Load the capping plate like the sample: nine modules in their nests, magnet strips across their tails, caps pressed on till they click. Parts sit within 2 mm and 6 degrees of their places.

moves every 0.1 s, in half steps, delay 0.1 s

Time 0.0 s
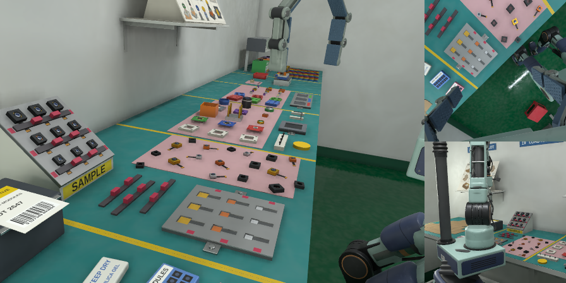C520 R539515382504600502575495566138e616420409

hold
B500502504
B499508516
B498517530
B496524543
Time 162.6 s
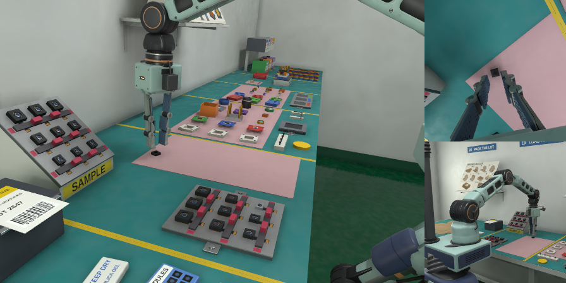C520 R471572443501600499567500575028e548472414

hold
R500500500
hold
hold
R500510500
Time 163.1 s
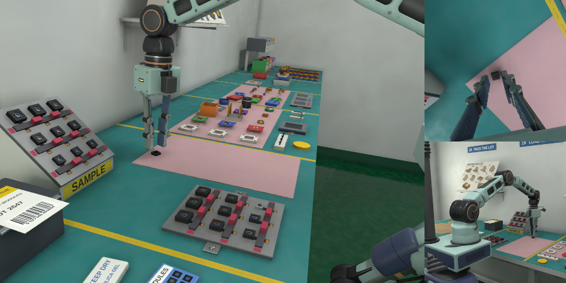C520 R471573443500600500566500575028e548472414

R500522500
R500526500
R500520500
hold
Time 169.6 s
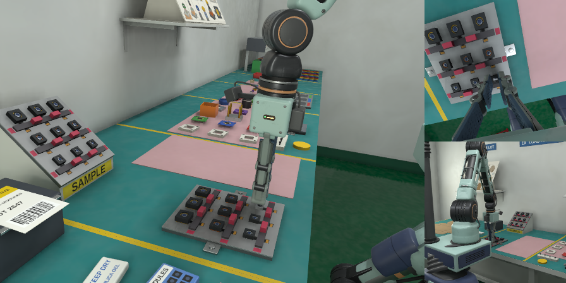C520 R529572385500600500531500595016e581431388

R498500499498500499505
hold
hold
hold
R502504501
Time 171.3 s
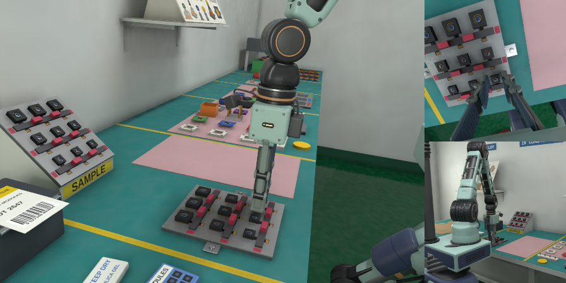C520 R529575385500600500531500595027e578432388

R500494500
R500488500
R500486500
R500488500
hold
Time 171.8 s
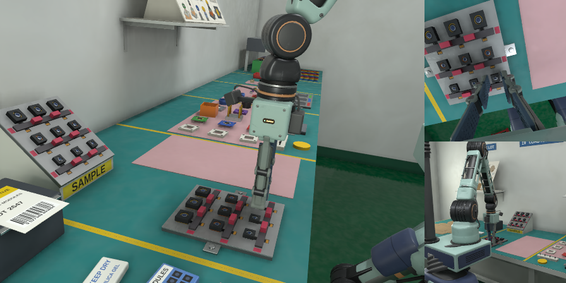C520 R529573385500600500531500595027e580431388

hold
hold
R500500500500500500481
hold
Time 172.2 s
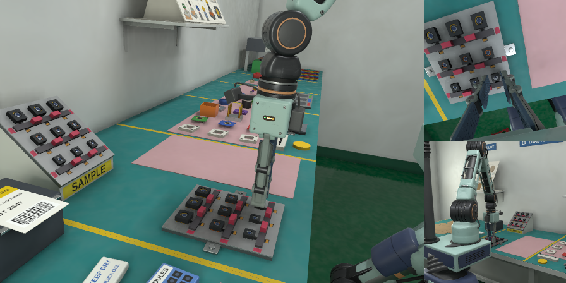C520 R529573385500600500531500595024e580431388

hold
hold
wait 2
R500502500
R500506500
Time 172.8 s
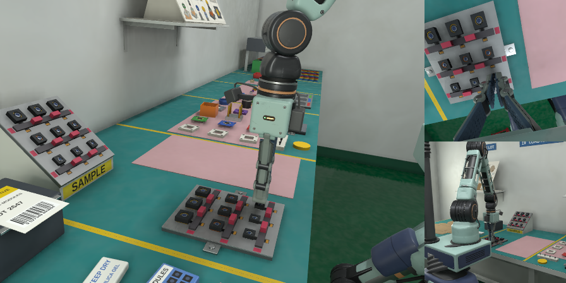C520 R529573385500600500531500595005e580431388

R501510498
R501512498
R500516500
R500516500
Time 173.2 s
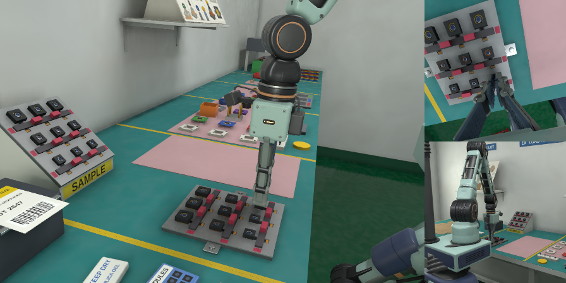C520 R529575385500600500531500595005e579432388

R500518500
R500520500
hold
hold
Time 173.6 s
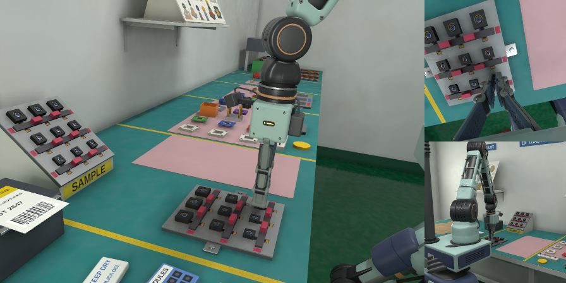C520 R529575385500600500531500595005e578432388

R500520500
R502522501
R502524501
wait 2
R502506501
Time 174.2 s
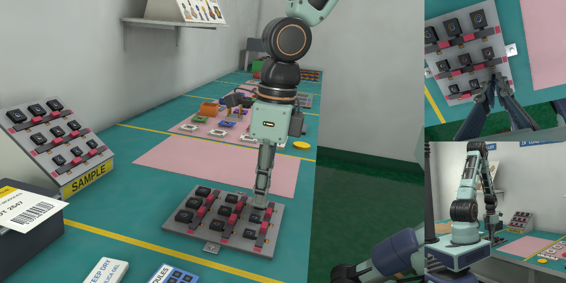C520 R529575385500600500531500595005e578432388

R499490497
R494484478
R487486457
R483498448
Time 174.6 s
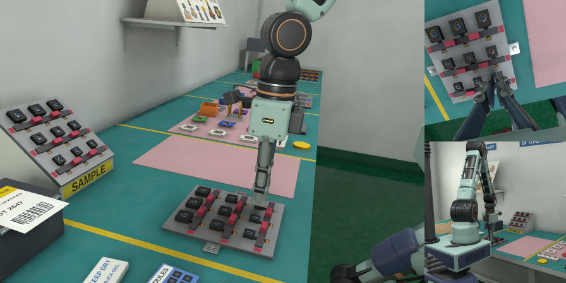C520 R528573380500600500531500595005e580432386

R484508450
R491514470
R497516489
R500518500
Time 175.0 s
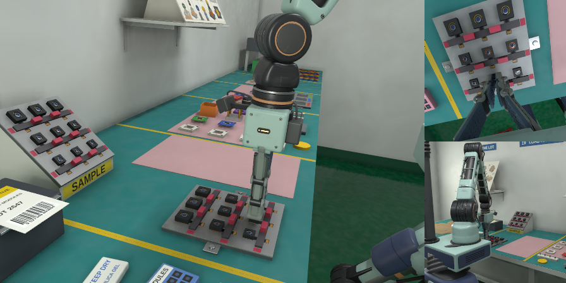C520 R525575373500600500531500595005e577434382

R500522500
R500522500
hold
hold
R500504500
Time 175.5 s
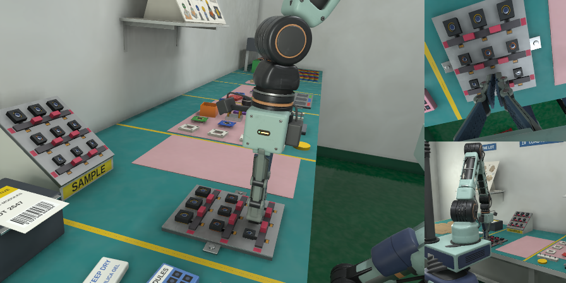C520 R525575373500600500531500595004e576434382

R499490497
R494484478
R489486458
R483498448
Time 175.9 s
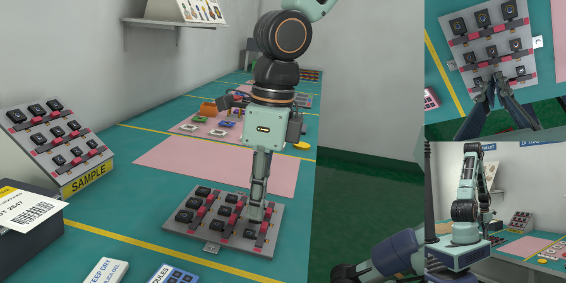C520 R524572369500600500531500595005e578434380

R485508451
R491514470
R497516489
R498518499
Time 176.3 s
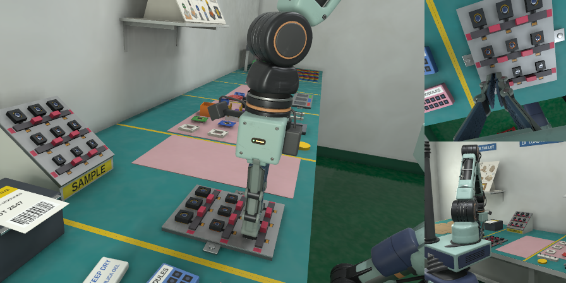C520 R522575362500600500531500595004e575436376

R499522502
R499522502
hold
hold
R499498502
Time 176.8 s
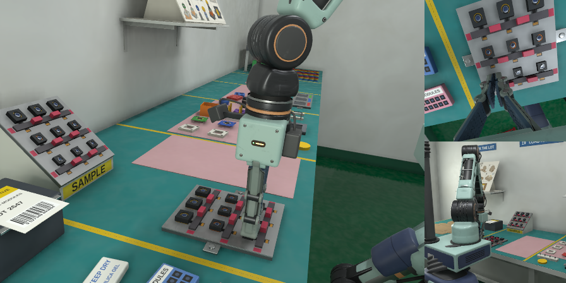C520 R522575362500600500531500595004e575437376

R496476503
R477472508
R457482516
R444498520
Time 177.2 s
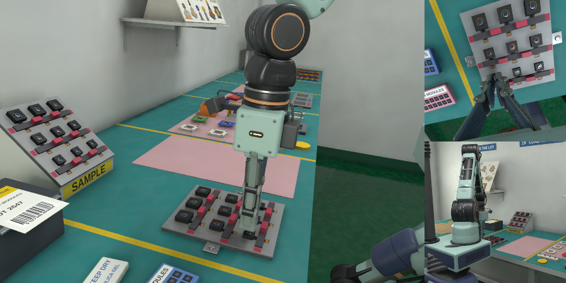C520 R518571363500600500531500595005e575436378

R444504520
R462510511
R484516505
R497518501
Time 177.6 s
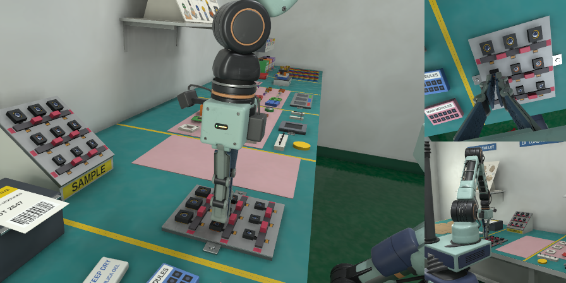C520 R509573366501600500531500595005e569440379

R500520500
R500524500
R500528500
R500528500
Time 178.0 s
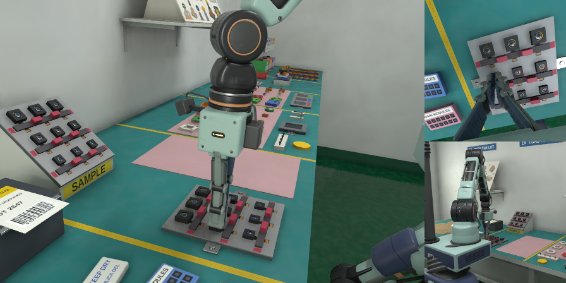C520 R509575366500600500531500595004e568441379

hold
hold
R500508500
R501490503
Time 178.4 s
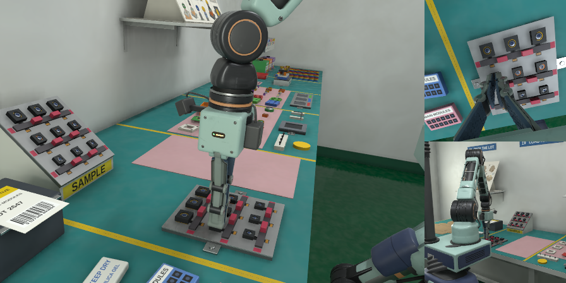C520 R509575366500600500531500595004e568441379

R506484522
R514484542
R515498551
R515508549
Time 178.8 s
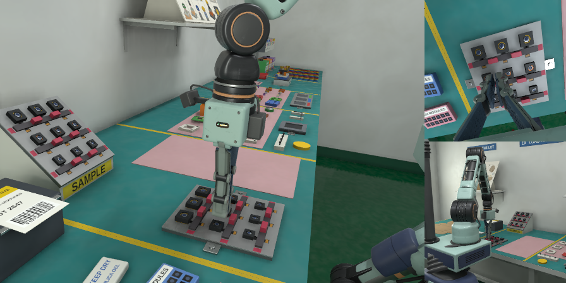C520 R511572374500600500531500595005e571438383

R511514531
R503518511
R500524500
R498530499
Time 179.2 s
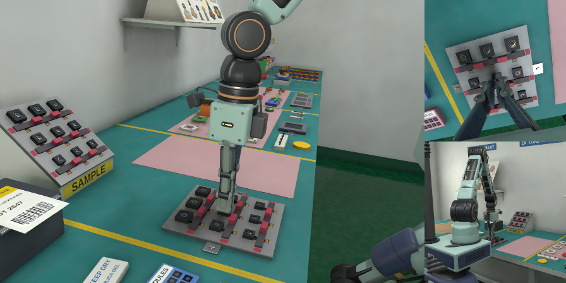C520 R512574378500600500531501595005e570439384

R498532499
hold
hold
R498508499
R501490503
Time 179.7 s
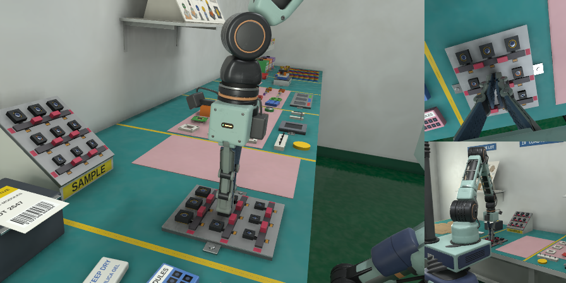C520 R512575378500600500531500595005e570439384

R506484522
R514484542
R515496551
R515508549
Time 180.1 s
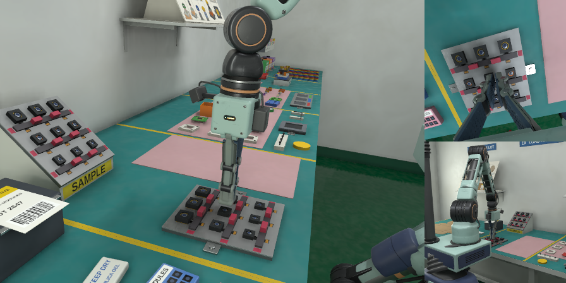C520 R514572384500600500531500595005e573436388

R509516530
R504520509
R500524500
R500530500
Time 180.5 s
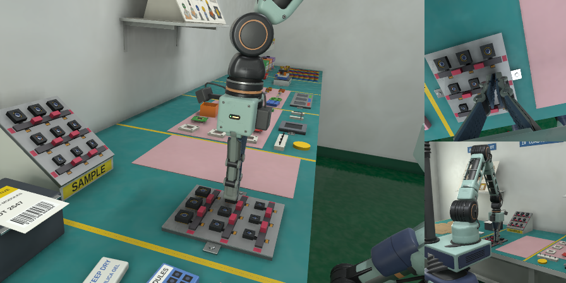C520 R516574389500600499531501595005e572437390

R500532500
hold
hold
R500504500
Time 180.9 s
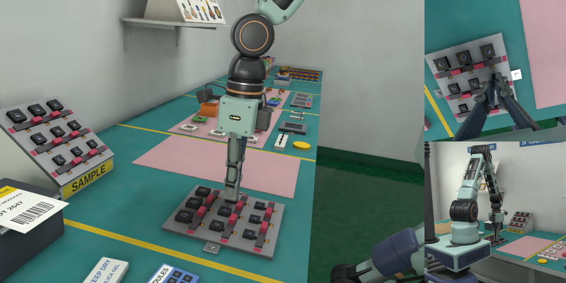C520 R516575389500600500531501595005e572437390

R496480500
R476474507
R453480516
R439498520
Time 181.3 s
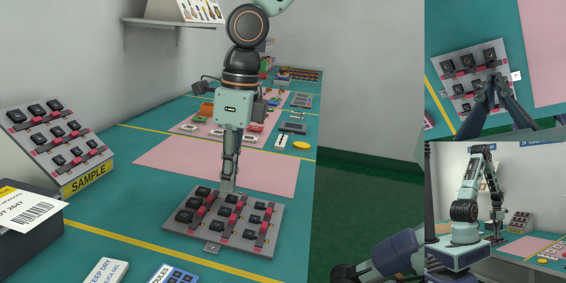C520 R511571391500600500531500595005e572437391

R439504520
R461508513
R483514507
R497520501
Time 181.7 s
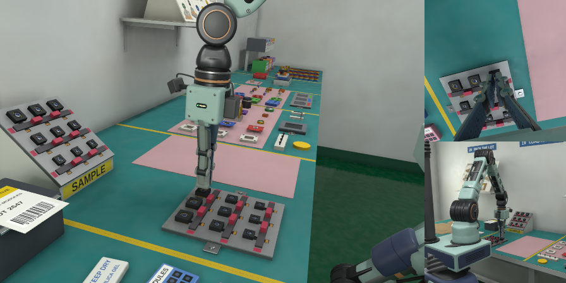C520 R502573394501600500531500595005e566442392

R498522499
R500526500
R500532500
R500534500
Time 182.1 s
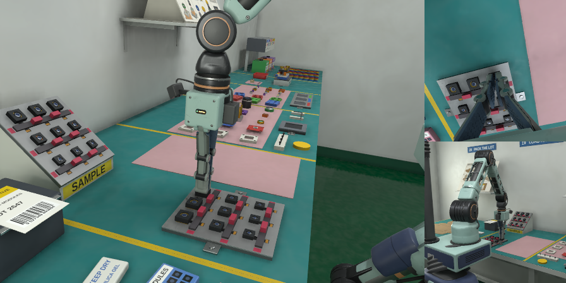C520 R502574394500600500531500595004e565443392

hold
hold
R500512500
R497490496
R492482477
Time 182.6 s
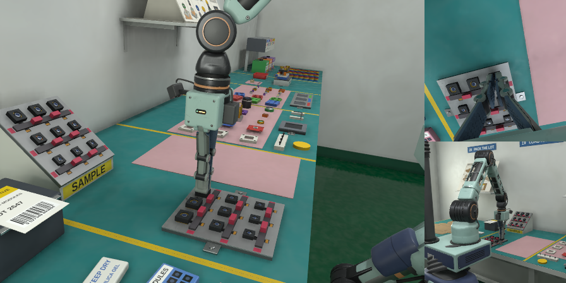C520 R502574394501600500531500595004e565443392

R487484457
R484498446
R484510450
R489516469
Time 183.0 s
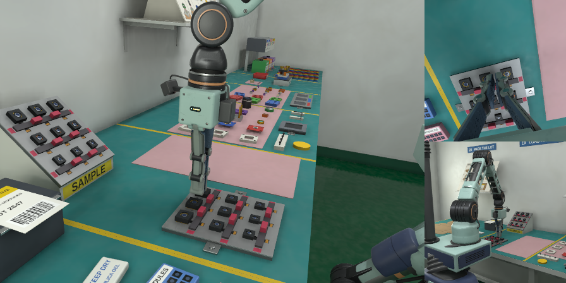C520 R499572385500600500531500595005e564444387

R497522489
R500526500
R500536500
R500538500
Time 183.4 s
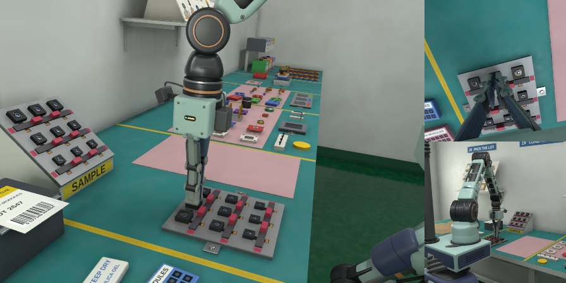C520 R498574382500600500531500595005e563445386

hold
hold
R500512500
R497490496
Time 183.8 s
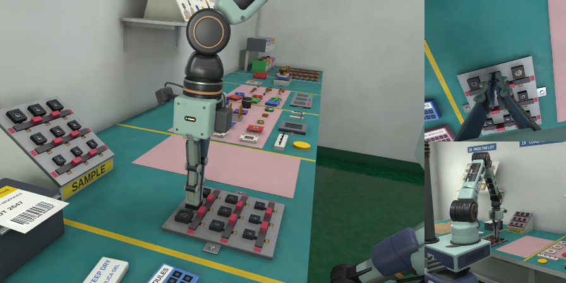C520 R498574382500600500531500595005e563445386

R494484478
R489484458
R485498449
R484508450
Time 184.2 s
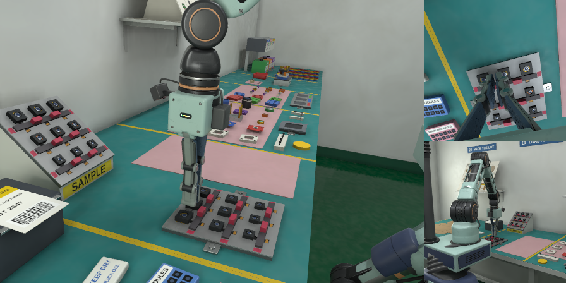C520 R496572375500600500531500595005e563446383

R491516470
R496522491
R499528502
R499534502
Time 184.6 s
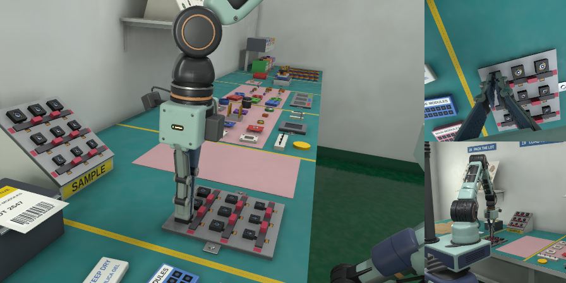C520 R495574371500600500531500595005e561448381

R499538502
hold
hold
R500534500
R500514500
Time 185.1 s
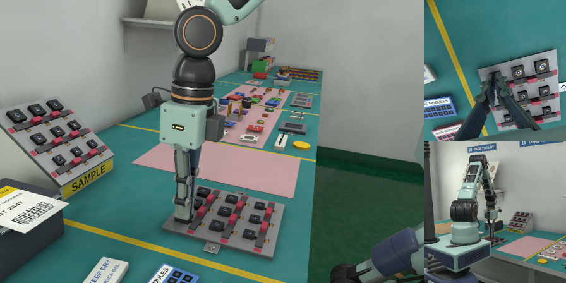C520 R495574371500600500531500595005e561448381

R499492502
R499472502
R502458501
R502470501
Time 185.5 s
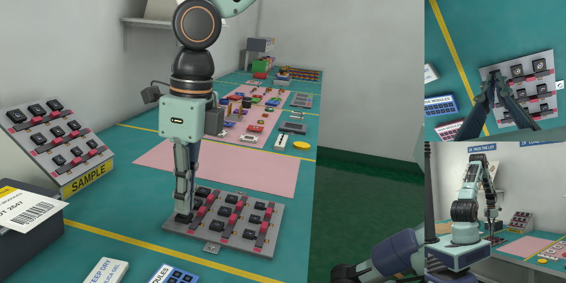C520 R495569371500600500531500595005e563446381

R500490500
hold
hold
R500486500500500500540
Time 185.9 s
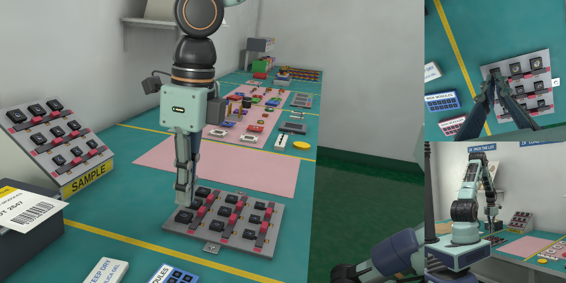C520 R495568371500600500531500595005e564445381

R504468500500500500540
R521446502500500500540
R546432504500500500540
R571424507500500500540
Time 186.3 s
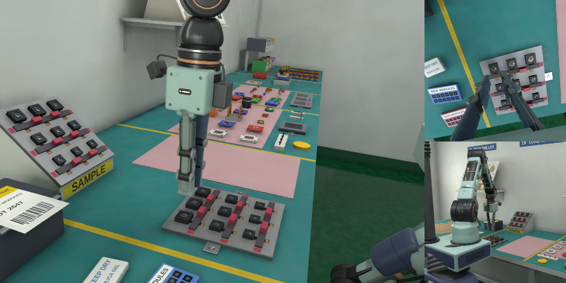C520 R499558371500600500531500595039e572438382

R590426510501500498540
R595426510501500498540
R591428508501500498540
R570442506501500498540
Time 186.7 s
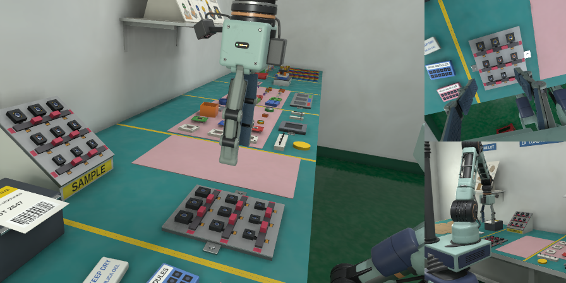C520 R519541373499600500531500595096e593425386

R546460504501500498540
R521480502499500497528
hold
R498500499
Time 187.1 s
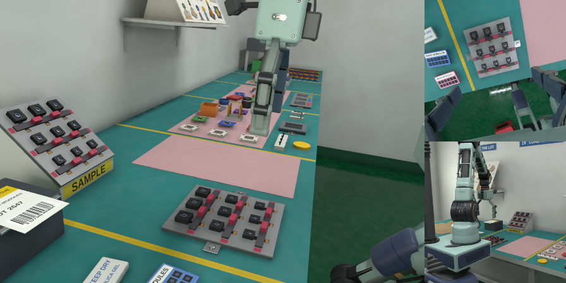C520 R525536374499600500531501595138e600422387

hold
hold
hold
hold
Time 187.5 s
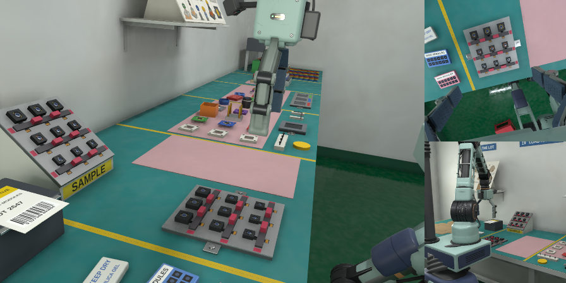C520 R525536373500600500531500595138e600422387

hold
hold
hold
hold
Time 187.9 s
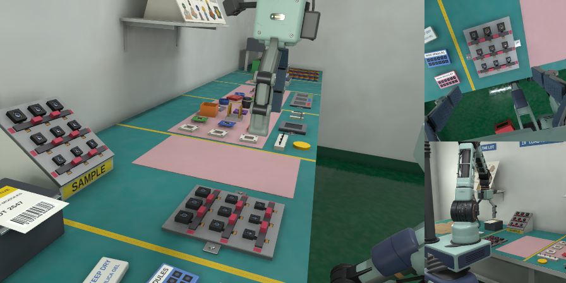C520 R525536373500600500531500595138e600422387

hold
hold
hold
hold
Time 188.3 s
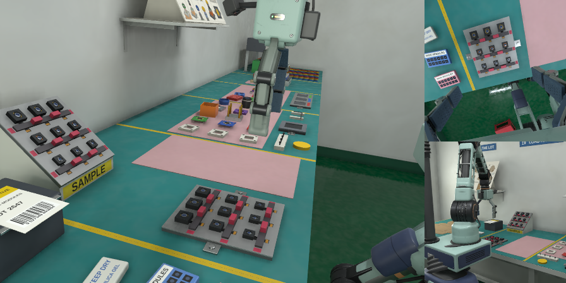C520 R525536373500600500531500595138e600422387

done
